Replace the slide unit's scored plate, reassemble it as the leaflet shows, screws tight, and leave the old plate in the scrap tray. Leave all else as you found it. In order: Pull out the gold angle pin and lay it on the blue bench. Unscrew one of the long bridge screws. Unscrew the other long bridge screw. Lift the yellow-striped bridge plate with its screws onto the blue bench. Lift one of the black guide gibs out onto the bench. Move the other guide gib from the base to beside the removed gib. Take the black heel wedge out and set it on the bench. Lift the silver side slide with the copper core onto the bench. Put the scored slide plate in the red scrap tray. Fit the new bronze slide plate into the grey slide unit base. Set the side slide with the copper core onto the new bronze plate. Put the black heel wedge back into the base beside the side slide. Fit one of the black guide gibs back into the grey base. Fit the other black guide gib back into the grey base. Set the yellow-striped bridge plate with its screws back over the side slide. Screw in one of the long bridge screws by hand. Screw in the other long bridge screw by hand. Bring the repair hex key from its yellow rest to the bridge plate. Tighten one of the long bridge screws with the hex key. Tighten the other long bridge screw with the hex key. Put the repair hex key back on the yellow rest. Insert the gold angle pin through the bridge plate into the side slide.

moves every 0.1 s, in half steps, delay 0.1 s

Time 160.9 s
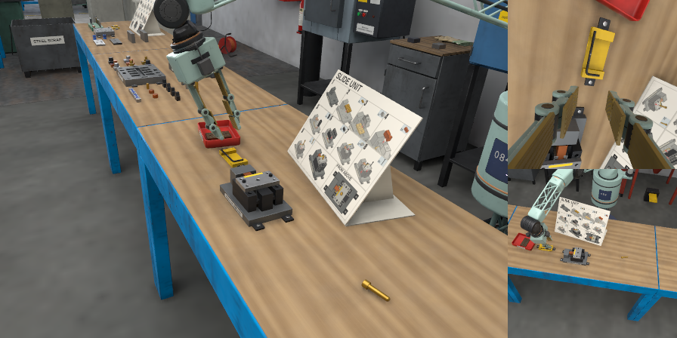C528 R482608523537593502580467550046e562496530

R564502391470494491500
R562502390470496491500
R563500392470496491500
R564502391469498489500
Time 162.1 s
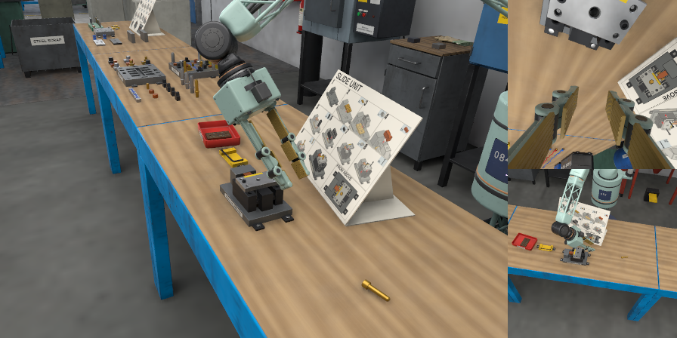C528 R522609456551576458572489569046e573477511

R564504391477502494500
R564502391477504494500
R564504391479504495500
R564506391481504494500
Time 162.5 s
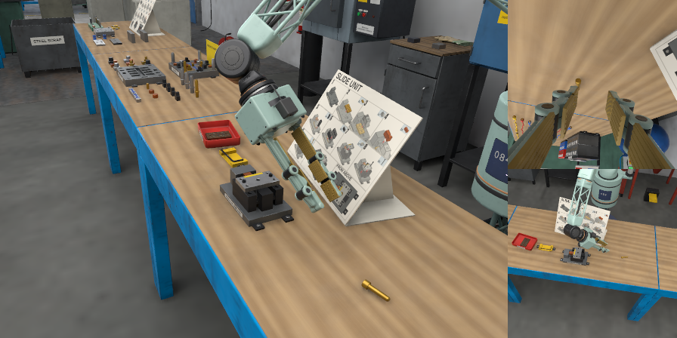C528 R536609433553567448573497569046e576474502

R562514399482504496500
R552528414484504495500
R536554440489506492500
R519572467494506492500
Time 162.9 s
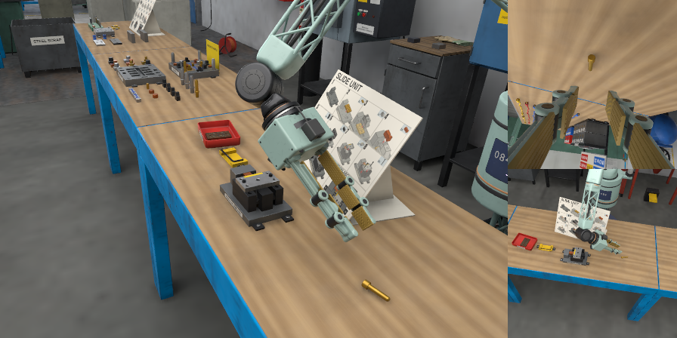C528 R548613414553560440574502568046e579475492

R507568487494504494500
R503548496
R500528500499502498500
hold
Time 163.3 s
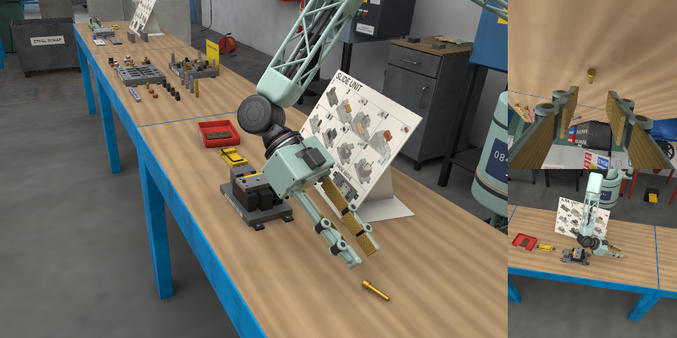C528 R550625411555556438575500566046e575486489

hold
R502502499501502502481
R505516488501498502500
R508532477500496500500
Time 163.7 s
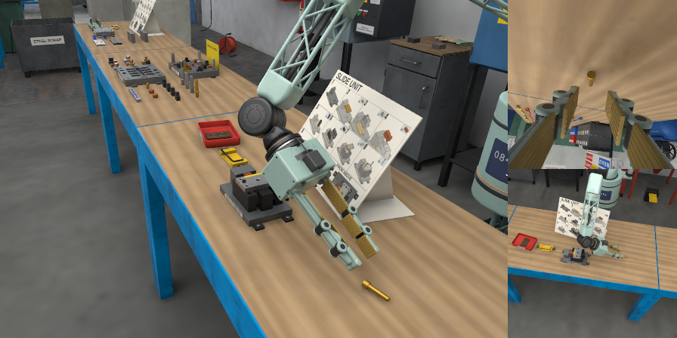C528 R550626411554556437576500565040e574487489

R507540476500496500500
R507532483500498500500
R506524490
R505524493
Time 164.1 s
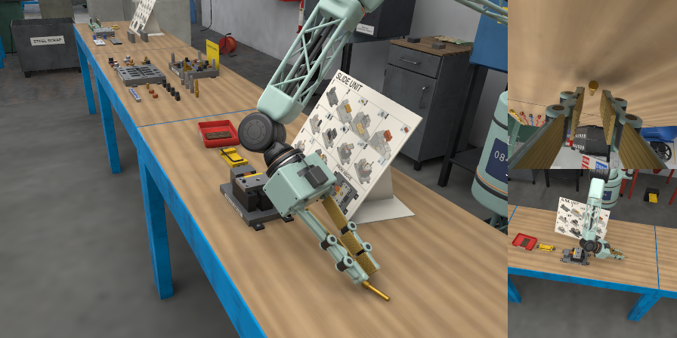C528 R551633407556556439573500568027e573493485

R504514498
R500504500
hold
R500500500500500500495
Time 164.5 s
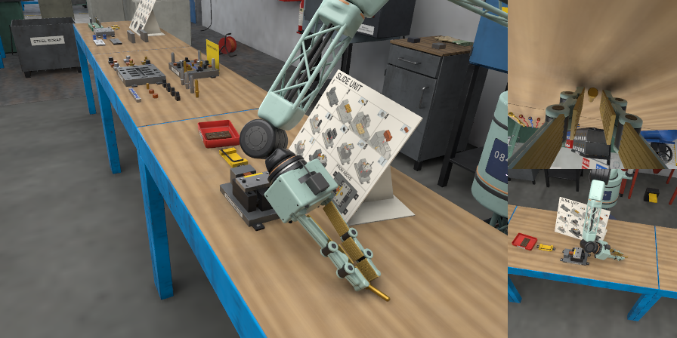C528 R552635406556556439574500568027e573495484

hold
hold
hold
R500500500500500500478
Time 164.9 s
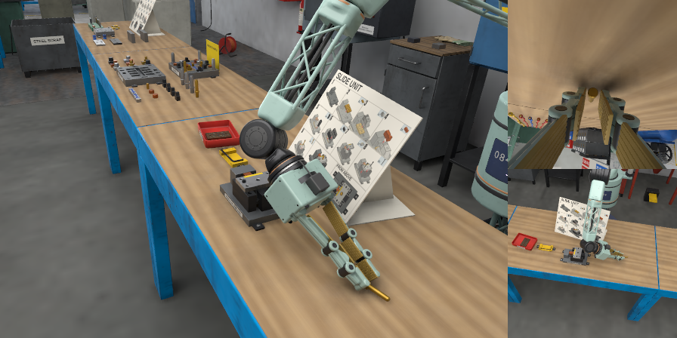C528 R552636406556556439574500568022e573495484

hold
hold
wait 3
R500488500
R498472501501500502500
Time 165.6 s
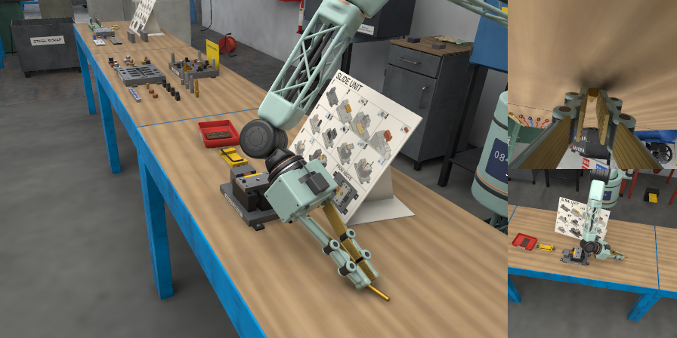C528 R552636406556556439574500568015e573495484

R491446514507500505500
R480430531516498509500
R460430557529498516500
R442444578542498519500
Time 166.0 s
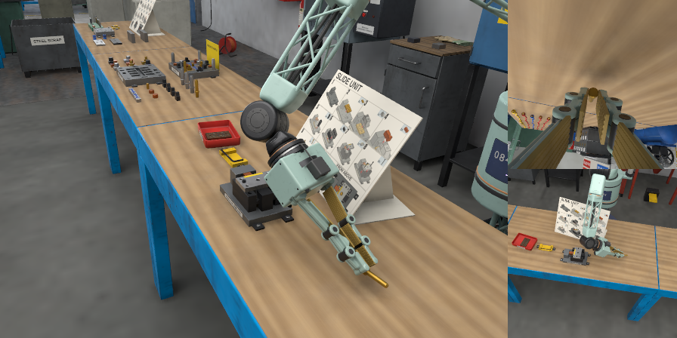C528 R550626409553560441574500567015e576485486

R435454591547500520500
R432458593549502524500
R432458595549504528500
R434460594549506528500
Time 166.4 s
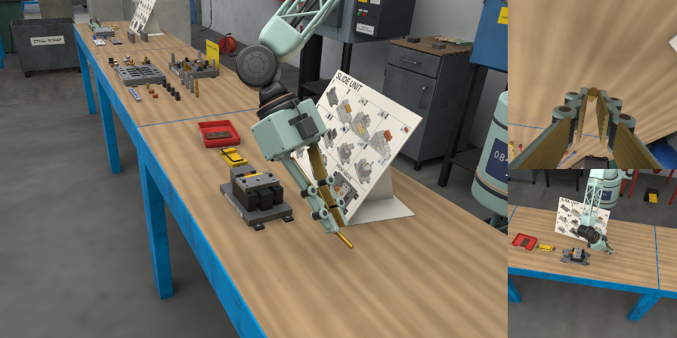C528 R537615427543581460576491564015e584468490

R434460594547508529500
R434460594545508530500
R434460594544510531500
R434462594542510532500
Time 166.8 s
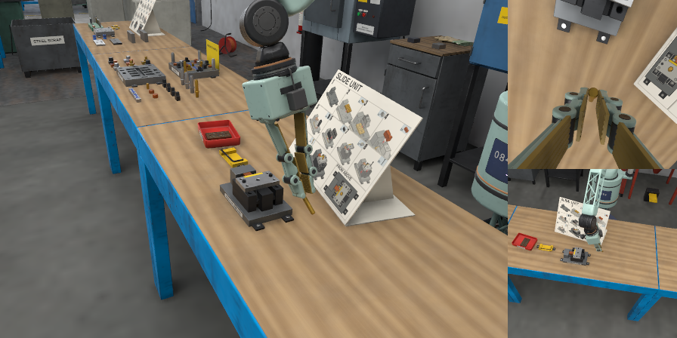C528 R523607446524596484582489556015e592455492

R434462594538510534500
R434464594537510535500
R439470589533510532500
R445482579529508530500
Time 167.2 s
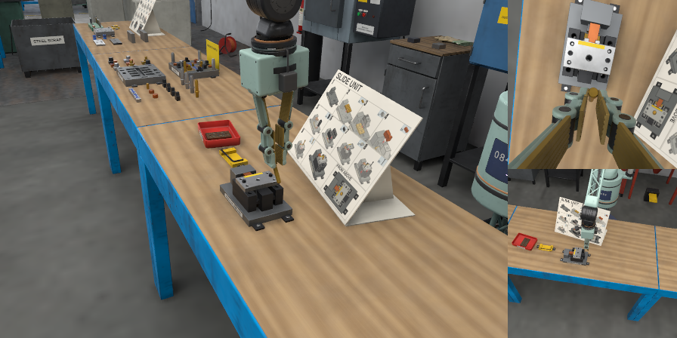C528 R510599466502600507588495547015e598446494

R464510548524504519500
R483534518
R494538501509500504500
R501522497
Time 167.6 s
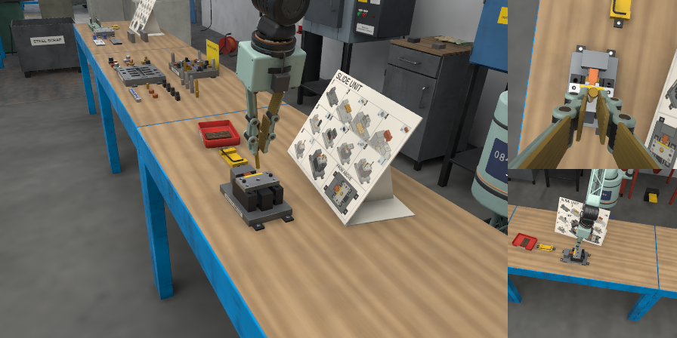C528 R502600477490597520590500543015e598446494

R503506496
hold
hold
R500500500
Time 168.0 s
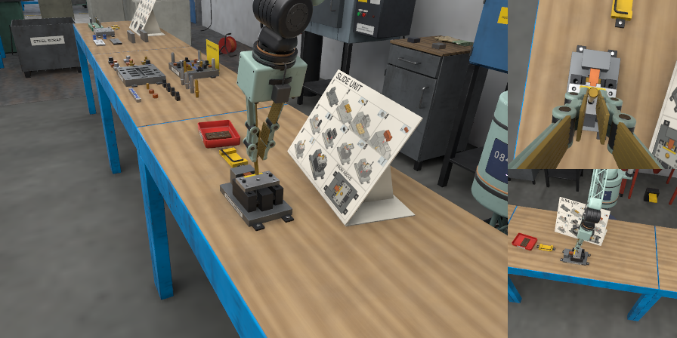C528 R502603477489597522590501543015e598448492

hold
R500508500
R502514499499500498500
R501520497
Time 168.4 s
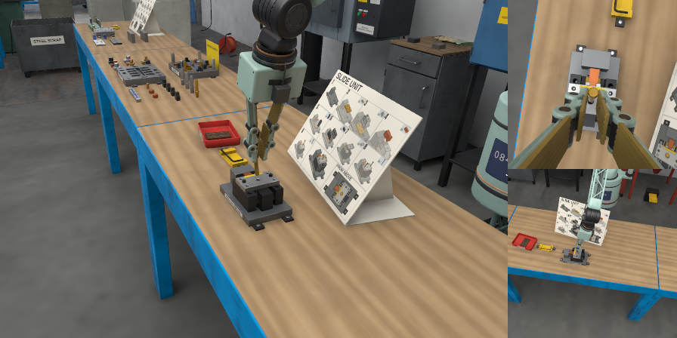C528 R502604477489597522590500543015e597448492

R502522495
R502528492
R504532491
R504534491
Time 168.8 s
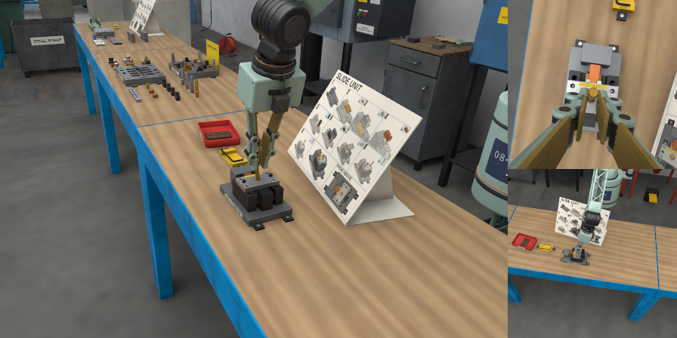C528 R502609475490597522590500543015e595451491

R504532491
R503526494
R503516496
R502508499
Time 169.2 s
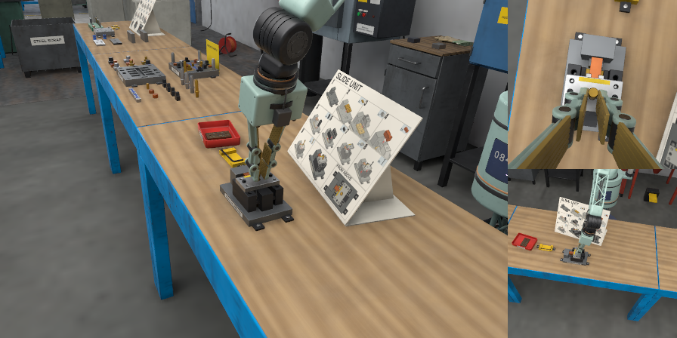C528 R503615474490597522590500543015e594454489

R500504500
hold
hold
R500504500500500500515
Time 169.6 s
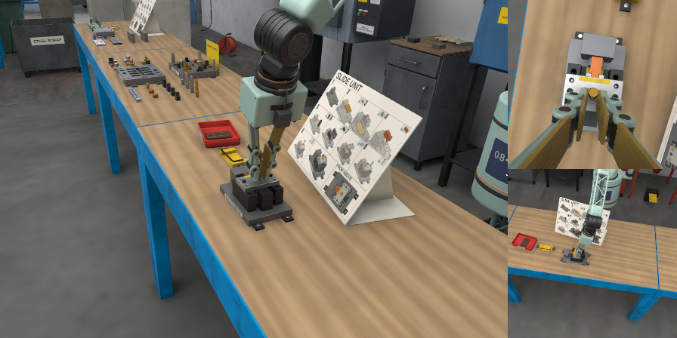C528 R503615474490597522590500543015e593455488

hold
hold
hold
R499490498
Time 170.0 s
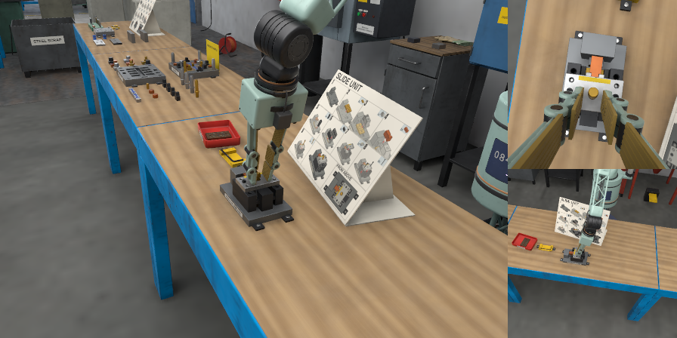C528 R503616474490597522590500543030e593455488

R502474495
R492446489494500497530
R469416480485500492500
R447402476476500488500
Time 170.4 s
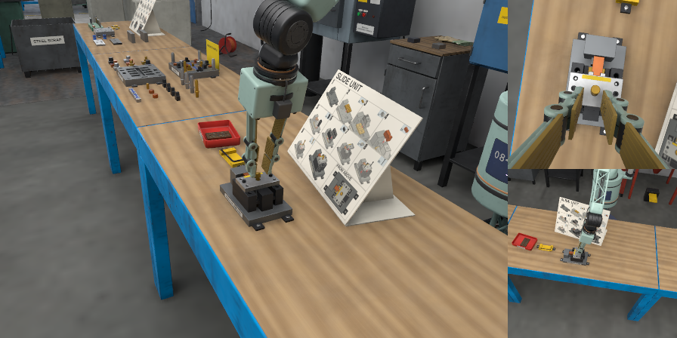C528 R502608472490598520590500543030e595452489

R439400474472500485500
R448424478473500487500
R466460487482500491500
R483492493489500497500
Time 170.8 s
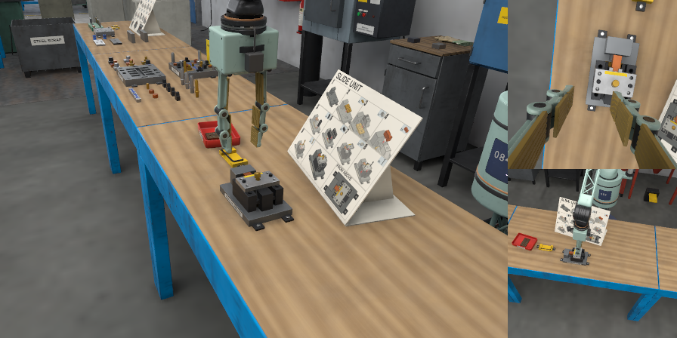C528 R491590467499600503590500543060e593452497

hold
hold
R500498500
hold
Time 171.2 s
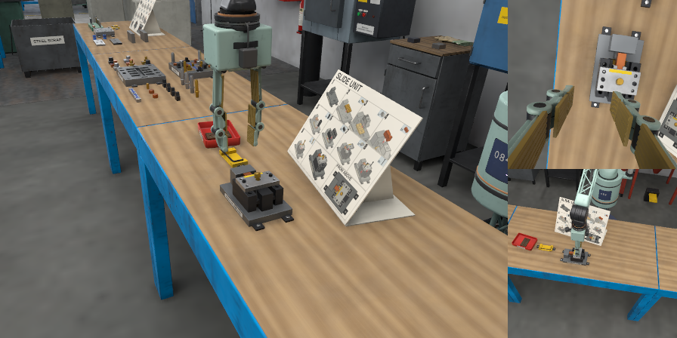C528 R490590466500600500590500543060e591453498

hold
hold
hold
hold
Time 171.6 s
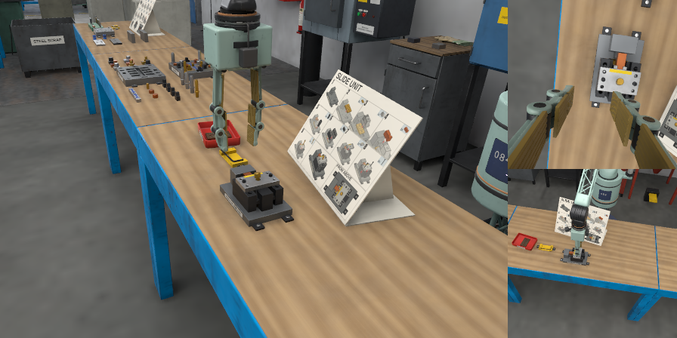C528 R490590466500600500590500543060e591453499

hold
hold
hold
hold
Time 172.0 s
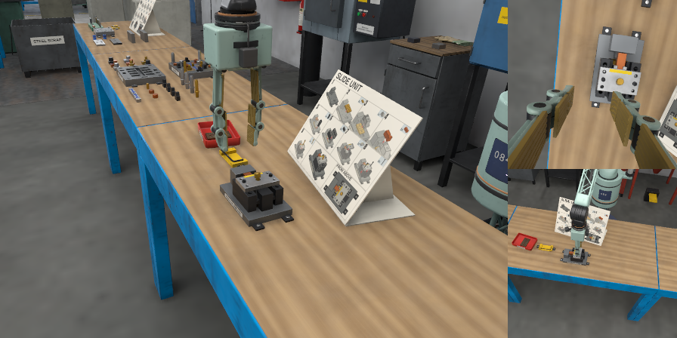C528 R490590466500600500590500543060e591453499

done
